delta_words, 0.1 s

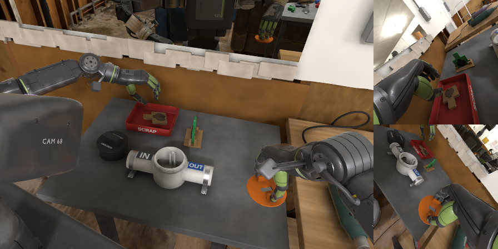R 201 463 345, 0 100 -1, -21 1 98, 49, tips 15 14 125, 20 78 126, 4 78 125, -12 72 122, -28 74 109. L -105 521 739, 46 88 7, -88 47 -12, 30, tips 15 -24 124, 21 -68 125, 4 -69 125, -13 -68 122, -27 -67 109. Base. Camera 636, 3 65 76, 100 -5 0

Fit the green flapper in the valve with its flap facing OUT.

R right 1 tipaway 0 close 15t501513499i500492499m500494499r500501500l500500500 L right 41 up 22 near 22 tipnear 1 cw 4 tipleft 8 close 1t499499500i500499500m500500500r500499500l500496500 B500500500
